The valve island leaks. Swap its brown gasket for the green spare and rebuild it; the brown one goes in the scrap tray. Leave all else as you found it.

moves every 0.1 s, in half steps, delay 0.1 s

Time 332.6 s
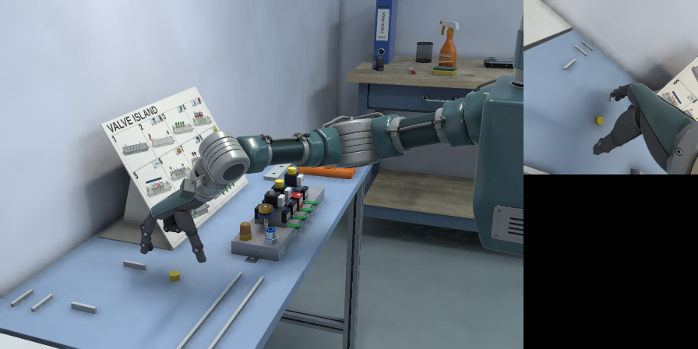C521 R458628484500600500406500534096t515488623i523605624m506606625r490540566l478539559e548587526

R500504502t500508502i500492502m500496500
R501508504t500514501i500486501m500490500
R501508504t500516501i500485501m500488500
Rt500512500i500489500m500488500
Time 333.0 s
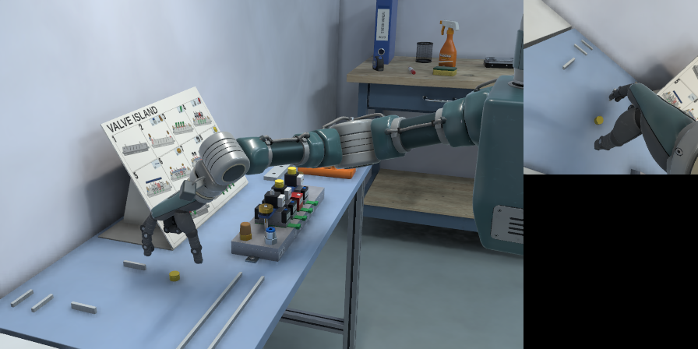C521 R458630485500600500406500534075t515503624i523590625m506596625r490540566l478539559e548588527

Rt500511500i500489500m500488500
Rt500513500i500488500m500488500
Rt500512500i500488500m500488500
Rt500510500i500488500m500488500
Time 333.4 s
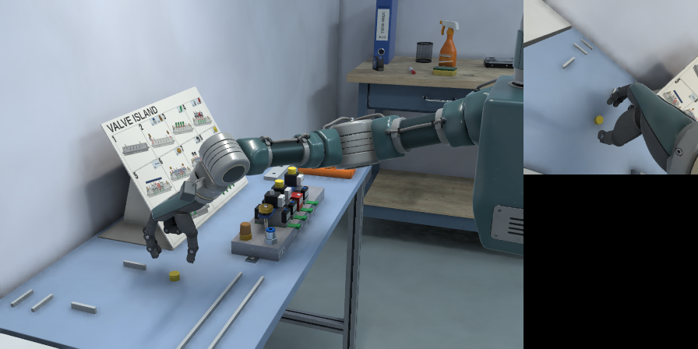C521 R458630485500600500406500534046t515517624i523576625m506580625r490540566l478539559e548588527

Rt500509500i500495500m500488500
Rt500502500i500496500m500495500
Rt500503500m500495500
R501502498i500497500m500499500
